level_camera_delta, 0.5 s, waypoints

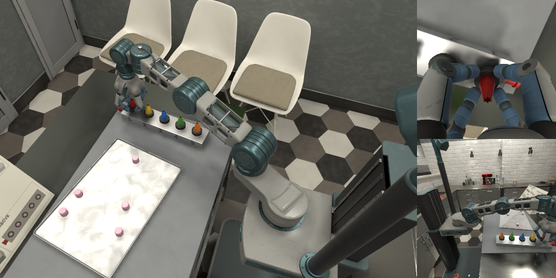R -259 917 862, -2 100 1, -66 -2 75, 37, tips 0 -28 158, 29 0 157, 0 29 157, -27 0 158. Base. Camera 993, 4 79 61, 100 -5 0

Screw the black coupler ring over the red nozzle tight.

R500500499498598501480t500507498i492500497m500491497r506500497 B500500500
